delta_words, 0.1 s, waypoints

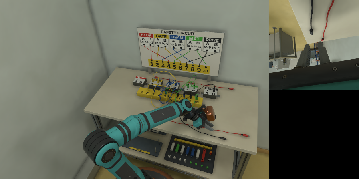R 313 1059 800, 72 67 -19, 25 0 97, 21. Base. Camera 1150, -9 66 75, 99 14 0

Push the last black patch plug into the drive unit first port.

R down 30 near 2 tipnear 1 tipright 2 B500500500
